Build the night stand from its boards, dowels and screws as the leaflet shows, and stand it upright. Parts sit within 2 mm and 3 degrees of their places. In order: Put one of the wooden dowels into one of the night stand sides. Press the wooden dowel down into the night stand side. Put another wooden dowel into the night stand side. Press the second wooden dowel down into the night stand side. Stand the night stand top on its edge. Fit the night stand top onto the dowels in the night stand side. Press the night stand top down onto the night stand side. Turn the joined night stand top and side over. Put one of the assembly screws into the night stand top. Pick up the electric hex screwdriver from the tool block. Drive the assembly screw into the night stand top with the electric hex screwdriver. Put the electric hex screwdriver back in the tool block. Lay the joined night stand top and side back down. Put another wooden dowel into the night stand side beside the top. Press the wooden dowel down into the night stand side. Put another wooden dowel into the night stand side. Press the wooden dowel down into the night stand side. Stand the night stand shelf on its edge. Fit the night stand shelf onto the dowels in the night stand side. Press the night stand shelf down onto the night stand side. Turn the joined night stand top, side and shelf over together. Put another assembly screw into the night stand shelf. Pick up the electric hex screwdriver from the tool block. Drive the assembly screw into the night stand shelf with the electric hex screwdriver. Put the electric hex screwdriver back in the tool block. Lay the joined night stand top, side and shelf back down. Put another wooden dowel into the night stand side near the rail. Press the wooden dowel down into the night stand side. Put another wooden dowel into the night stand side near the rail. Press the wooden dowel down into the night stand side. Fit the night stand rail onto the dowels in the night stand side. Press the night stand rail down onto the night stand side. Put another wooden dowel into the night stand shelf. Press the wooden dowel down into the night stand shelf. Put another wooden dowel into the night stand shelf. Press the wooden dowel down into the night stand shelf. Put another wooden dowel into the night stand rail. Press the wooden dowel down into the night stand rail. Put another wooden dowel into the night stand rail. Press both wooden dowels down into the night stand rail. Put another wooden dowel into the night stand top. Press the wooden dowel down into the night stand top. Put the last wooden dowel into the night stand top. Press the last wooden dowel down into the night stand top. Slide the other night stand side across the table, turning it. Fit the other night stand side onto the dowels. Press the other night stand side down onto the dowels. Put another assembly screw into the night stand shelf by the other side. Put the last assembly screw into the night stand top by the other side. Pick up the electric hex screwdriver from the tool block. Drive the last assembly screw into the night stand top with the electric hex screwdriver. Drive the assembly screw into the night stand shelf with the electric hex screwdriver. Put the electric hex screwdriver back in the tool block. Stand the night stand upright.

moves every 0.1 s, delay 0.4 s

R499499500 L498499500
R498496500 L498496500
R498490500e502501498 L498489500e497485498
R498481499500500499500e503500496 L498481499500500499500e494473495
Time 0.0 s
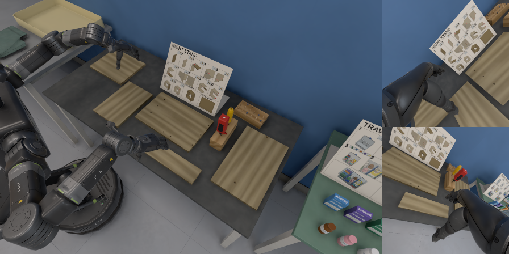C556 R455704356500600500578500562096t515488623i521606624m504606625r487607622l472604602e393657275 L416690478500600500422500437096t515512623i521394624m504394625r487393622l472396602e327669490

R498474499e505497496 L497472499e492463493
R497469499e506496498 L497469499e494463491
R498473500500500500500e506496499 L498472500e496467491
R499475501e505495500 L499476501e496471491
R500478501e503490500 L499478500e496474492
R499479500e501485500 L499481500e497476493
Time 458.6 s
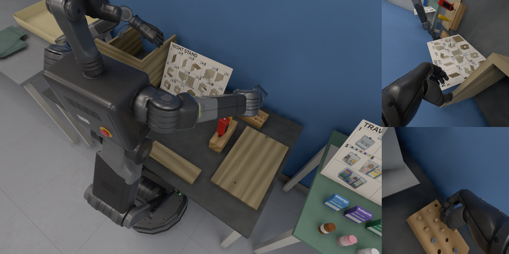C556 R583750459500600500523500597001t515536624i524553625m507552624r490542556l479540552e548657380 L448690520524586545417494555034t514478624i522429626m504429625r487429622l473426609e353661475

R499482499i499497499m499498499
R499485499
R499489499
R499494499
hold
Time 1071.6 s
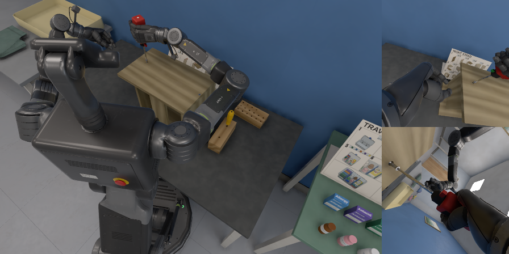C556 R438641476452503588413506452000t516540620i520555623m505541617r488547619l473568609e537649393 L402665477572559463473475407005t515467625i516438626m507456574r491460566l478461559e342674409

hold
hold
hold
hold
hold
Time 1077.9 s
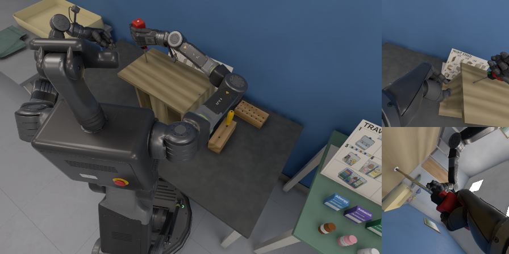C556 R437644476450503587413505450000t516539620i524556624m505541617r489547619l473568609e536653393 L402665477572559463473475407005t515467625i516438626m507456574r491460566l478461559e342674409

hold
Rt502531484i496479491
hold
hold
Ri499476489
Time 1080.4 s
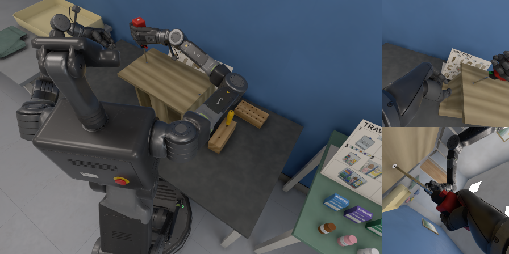C556 R437640475448501586415506448000t517539620i521555623m505541617r488547619l473567609e536653393 L402665477572559463473475407005t515467625i516438626m507456574r491460566l478461559e342674409

R553493463499497500500
R553495461500497500500i499478491l501498500
R552496461500496500500
R552496462500496499500
R551496463500496499500i499476489
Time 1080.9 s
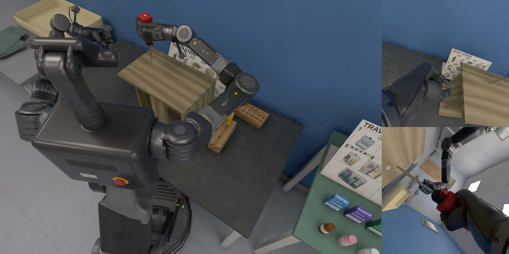C556 R449634467448503585415505448000t518540619i521553622m505541617r488546619l472565609e544648387 L402665477572559463473475407005t515467625i516438626m507456574r491460566l478461559e342674409

R551496463500496500500
R552496463499496500500
R552496462499496500500
R551496462500496500500
R551498461500496500500t503535479m500498499l502498500
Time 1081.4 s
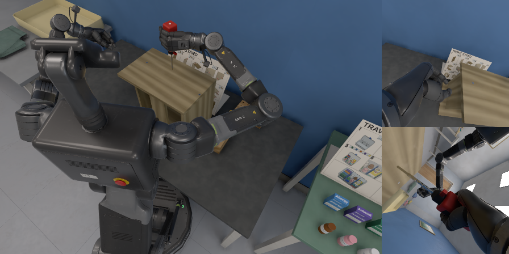C556 R473633449444503583418506444000t518540619i520555623m505541617r488546618l472564609e561651366 L403665477572559463473475407005t515467625i516438626m507456574r491460566l478461559e342674409

R551500461500495499500
R550502461500495499500
R549504460500494500500
R548509460500494500500
R546517461500494500500
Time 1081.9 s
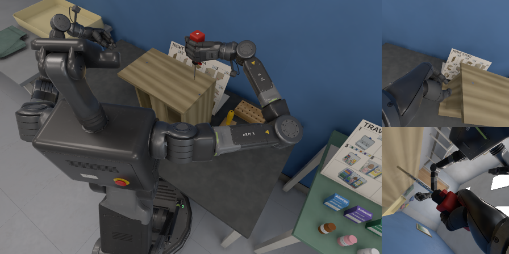C556 R498632431439503579421505439000t518540619i521554623m505541617r488546618l473564609e570649342 L403665477572559463473475407005t515467625i516438626m507456574r491460566l478461559e342674409

R540528466500495500500
R529542475499496500500
R518552485
R508560493
R503562498500499499500
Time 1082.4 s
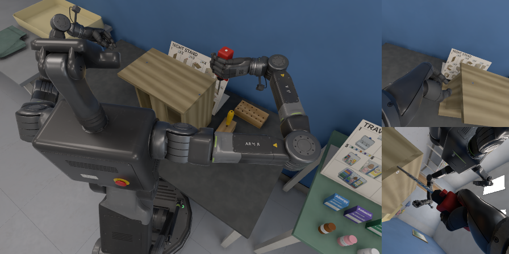C556 R521637412432503574427506432000t517540619i521554623m505541617r488546618l473564609e571639320 L403665477572559463473475407005t515467625i516438626m507456574r491460566l478461559e343674409

R500563500
R501563500
R500561499
R500560499
R500559499
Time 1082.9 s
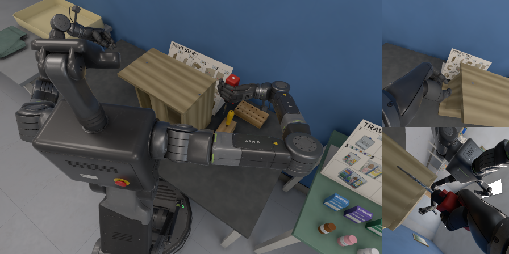C556 R528663407430503572429505430000t517540619i521554623m505541617r488546618l473564609e571637316 L403665477572559463473475407005t515467625i516438626m507456574r491460566l478461559e343674409

R500552499
R499540499t502534479i499478490l502498499e497520512
R499528499e498513511
R499517499
R499511499
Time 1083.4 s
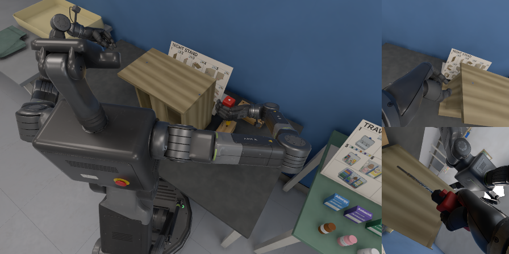C556 R528693407430503571429505430000t517540619i521554623m505541617r488546618l473564609e571649324 L403665477572559463473475407005t515467625i516438626m507456574r491460566l478461559e343674409

Rt502534480m500498498l501500500
hold
hold
hold
hold
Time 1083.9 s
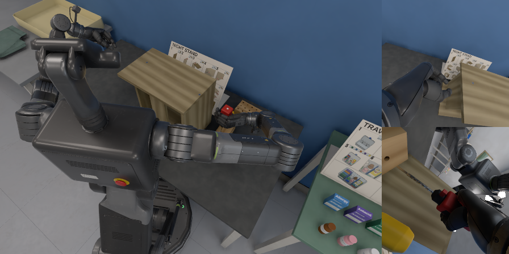C556 R529705407430503571429505430000t517540619i520554622m505541617r488546618l473563609e570656328 L403665477572559463473475407005t515467625i516438626m507456574r491460566l478461559e342674409

R498498500
R497498501
hold
hold
R499498499
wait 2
Ri499479491r501498500l502499500
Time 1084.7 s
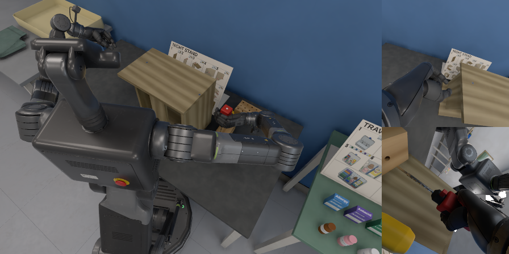C556 R528705407430503571429505430000t517540619i520554622m505540616r488546618l473563609e570656328 L403665477572559463473475407005t515467625i516438626m507456574r491460566l478461559e342674409

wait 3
R499501499
R499504499
R498507499
R498509499t501534480i499479491r500496498
R498509499
R499508499
R499507499r501499499
R499507499
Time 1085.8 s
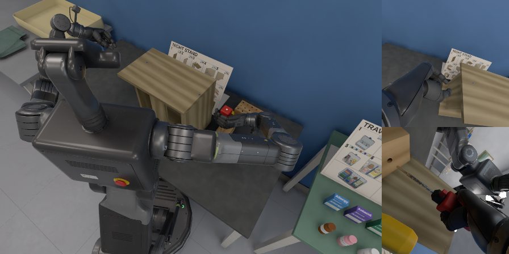C556 R528707407430503571429505430000t517540619i521554622m505540616r489546619l473564609e570657329 L403665477572559463473475407005t515467625i516438626m507456574r491460566l478461559e342674409

R499505499r501498499
R499503499
hold
hold
hold
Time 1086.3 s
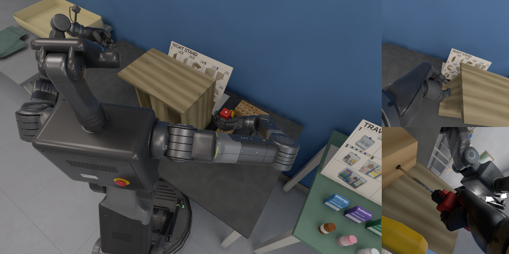C556 R528712407430503571429505430000t517540619i520554623m505540616r489546618l473563609e569660330 L403665477572559463473475407005t515467625i516438626m507456574r491460566l478461559e342674409

R498501500
R498505500500500498500
R497511500499500498500
R497515500499500498500
R497520500
R499521500r500499499l500499500
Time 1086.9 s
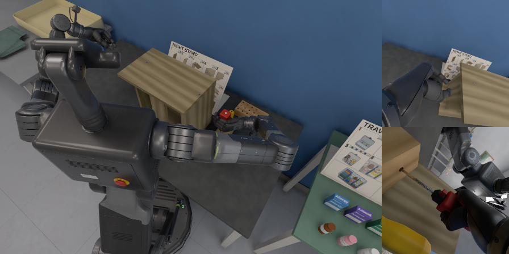C556 R528713407430503571429506430000t517540619i520554623m505540616r489546618l473563609e569661331 L403665477572559463473475407005t515467625i516438626m507456574r491460566l478461559e342674409

R499519500
R499514499
R498509499
R498504499
R499501500
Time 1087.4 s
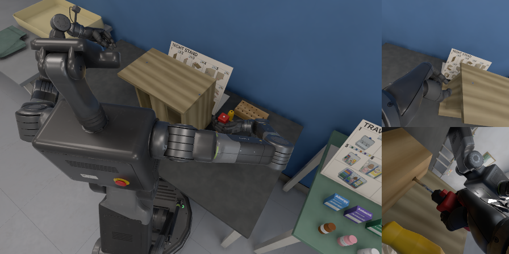C556 R527722407430505571429506430000t517540619i520554623m505540616r489546618l473563609e567666333 L403665477572559463473475407005t515467625i516438626m507456574r491460566l478461559e342674409

hold
hold
hold
Rt500518492i500489497m500499500r500500501
Rt499500500i500499500m500499500r500499500l500500501
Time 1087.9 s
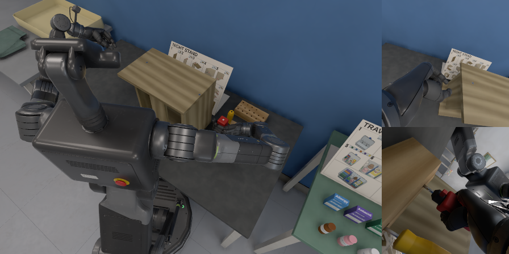C556 R527726407430505571429506430000t517540619i520554623m505540616r489546618l472563609e566669335 L403665477572559463473475407005t515467625i516438626m507456574r491460566l478461559e342674409

Rt500499500i500500499m500501500r500501500l500501500
R499499499t500500499i500500499m500502500r500502499l500502500
Rt499501499i500501499m500503500r500503500l500502499
Rt499499500i500502500m500505501r500504500l500503500
Rt498488503i500512502m500519506r500514502l499509500
Rt497477504i500522503m500523507r499526503l501513500
Rt497469503i500525502m499531507r499528503l501521499
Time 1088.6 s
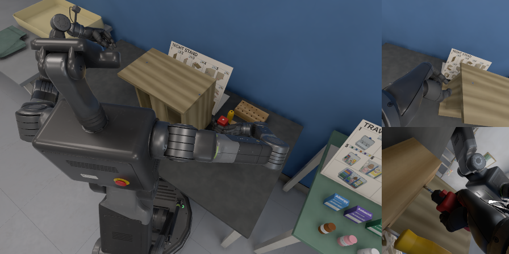C556 R527727407430505571429506430000t518536620i520557623m505541616r489547618l472565609e565669335 L403665477572559463473475407005t515467625i516438626m507456574r491460566l478461559e342674409

Rt499474501i500520500m499528503r500520502l501515500
Rt500487500m499521501r500517500
Rt500498500i500504500m500511500
Rm500505500l500502499
hold
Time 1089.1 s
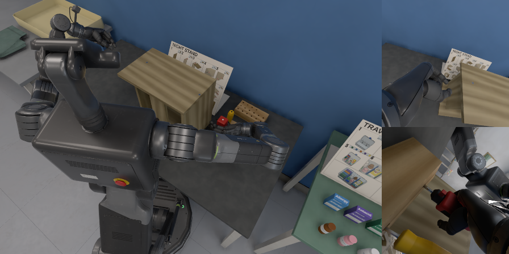C556 R527726407430505571429506430043t515515624i521579626m505567624r488573621l472581609e565669335 L403665477572559463473475407005t515467625i516438626m507456574r491460566l478461559e342674409

hold
hold
R512497489
R526495478
R535493471
